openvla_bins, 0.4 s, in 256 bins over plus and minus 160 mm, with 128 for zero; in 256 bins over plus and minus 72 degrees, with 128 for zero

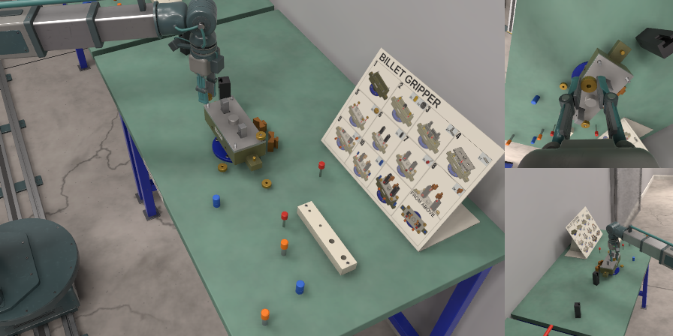R -118 -193 1379, -1 69 73, 50 -63 60, 23. Base. Camera 1027, 0 -69 -73

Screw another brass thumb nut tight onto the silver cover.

126 129 150 128 113 112 37 128 128 128
